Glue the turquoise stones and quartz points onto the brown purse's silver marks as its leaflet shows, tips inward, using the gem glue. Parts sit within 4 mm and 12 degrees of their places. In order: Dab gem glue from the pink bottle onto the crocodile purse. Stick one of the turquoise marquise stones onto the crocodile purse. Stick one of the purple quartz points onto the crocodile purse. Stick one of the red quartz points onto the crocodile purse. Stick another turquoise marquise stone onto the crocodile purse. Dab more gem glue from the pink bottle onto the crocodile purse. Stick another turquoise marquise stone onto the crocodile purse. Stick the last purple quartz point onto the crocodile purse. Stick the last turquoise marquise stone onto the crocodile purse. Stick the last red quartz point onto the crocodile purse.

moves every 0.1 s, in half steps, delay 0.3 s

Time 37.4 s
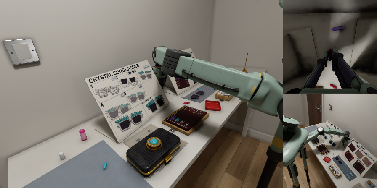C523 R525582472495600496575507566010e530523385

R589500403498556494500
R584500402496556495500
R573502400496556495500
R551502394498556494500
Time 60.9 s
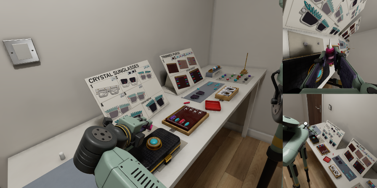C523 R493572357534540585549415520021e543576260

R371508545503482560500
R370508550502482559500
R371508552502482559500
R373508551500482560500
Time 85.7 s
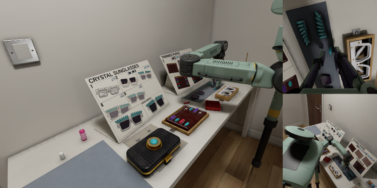C523 R623586484500600500552500415026e556536425

R500518497500500500494
R499534496
R499538496500498500500
R500530497
R499516498
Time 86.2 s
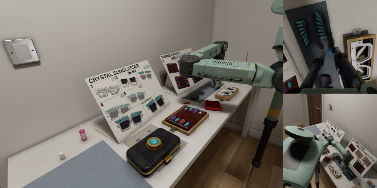C523 R623587484500600500552500415025e556537425

R499508498
R499508498500500500496
hold
R500508500500500500496
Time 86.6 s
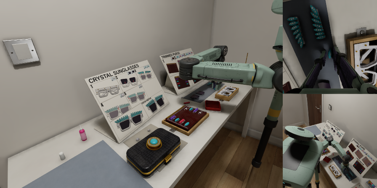C523 R623592483500600500553500415020e555540424

R498508501
R497508502500500500492
hold
hold
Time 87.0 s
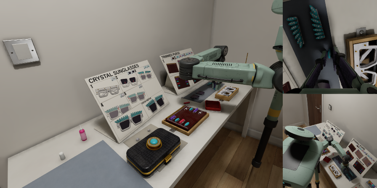C523 R623592483500600500553500415017e556540424

R498506501500500500496
hold
hold
hold
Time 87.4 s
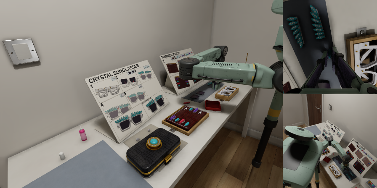C523 R623592483500600500552500415011e555540424

hold
R498476497
R493446490
R478432471500498500504
R462440449500496500500e471458439
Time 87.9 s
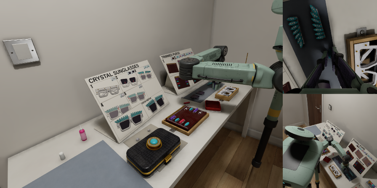C523 R623592483500600500552500415010e555540424

R444462422500494500500e459458403
R430484400498492501500e455476376
R424498392497492500500
R421500392497494500500
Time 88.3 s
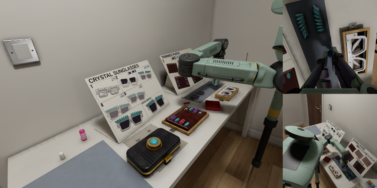C523 R619580477500600501554501416010e552533417

R419500386497494500500e482496336
R419502386497492500500e498490328
R419502386497492500500e514504326
R421500389498492501500e536496328
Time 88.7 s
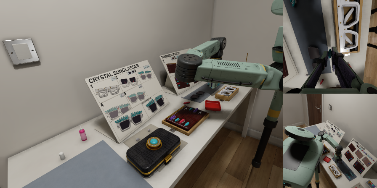C523 R603578456500600501558501419010e544532389

R420500387498492501500e553502330
R420500387498492501500e572496336
R419502389497492500500e585498346
R422504393497494500500e586510375
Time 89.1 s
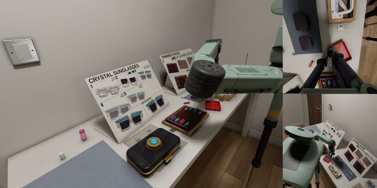C523 R586579432500600501563500422010e546531351

R440518417498496501500e576500408
R462536446498496501500e554494442
R480540473e527500472
R492534493
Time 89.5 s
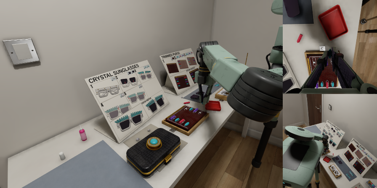C523 R570579408501600500567500425010e563532319

R499520498
hold
R500504500
hold
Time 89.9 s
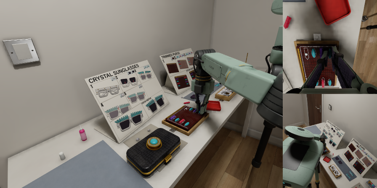C523 R564586401500600500568500427010e570533312

R500504500500500500510
R500504500500500500504
hold
hold
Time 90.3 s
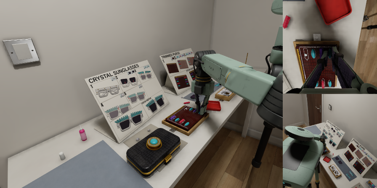C523 R564587401500600500568500427010e570533311

R502502499
R502494499
R501480502
R499464508500504500500
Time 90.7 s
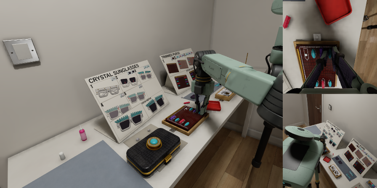C523 R564586401500600500568500427014e570533311

R497456522500510500512
R490470560500526500500
R483488598500542500500
R480500620500552500500
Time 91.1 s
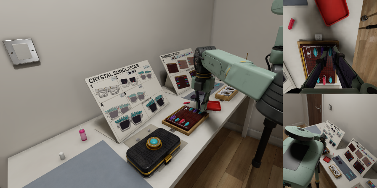C523 R564581402500600500567500425015e570531312

R482502619500554500500
R483508610500550500500
R487520595501542502500
R491532562503528500500
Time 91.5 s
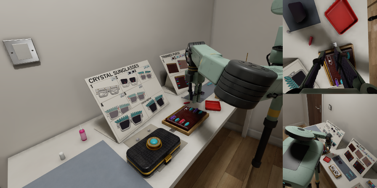C523 R561579423500600500541500409027e556528330

R496538531503514500500
R497528510
hold
hold
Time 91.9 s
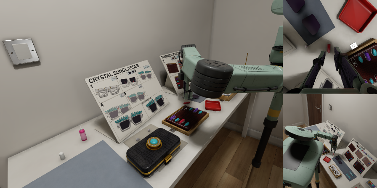C523 R559583439501600499516499401027e547530350

hold
R502518499500500500494
R503534498
R503536498
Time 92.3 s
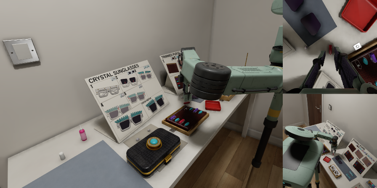C523 R559586440500600500515500401027e546531351

R502526499
R500514500
hold
R500500500
